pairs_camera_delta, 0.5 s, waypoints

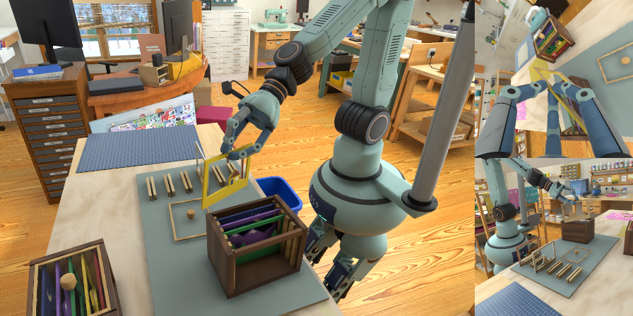R -14 -12 623, -56 80 -22, 35 47 81, 8, tips 0 -21 147, 8 2 146, -6 2 146. Base. Camera 1501, 2 -86 -52

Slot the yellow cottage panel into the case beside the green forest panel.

position x=+64 y=+51 z=-72 rotation rx=+2.0 ry=+22.9 rz=+9.4 grip=+10 thumb thumb_x=+0 thumb_y=+0 thumb_z=+0 index index_x=-22 index_y=-1 index_z=-12 middle middle_x=+21 middle_y=-4 middle_z=-13 | base forward=+0 left=+0 turn_left=+0.0
